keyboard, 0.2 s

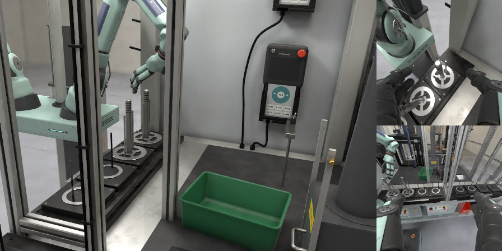R -763 103 1078, 79 49 -37, -43 1 -90, 152, tips 0 -92 177, 15 90 178, -15 90 178. L -135 328 1358, -33 80 50, 88 7 47, 124, tips 0 74 176, 15 -73 178, -15 -73 178. Camera 596, 2 34 94, 100 -5 0

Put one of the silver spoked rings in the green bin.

L> f44 w5 i2 e2 j1
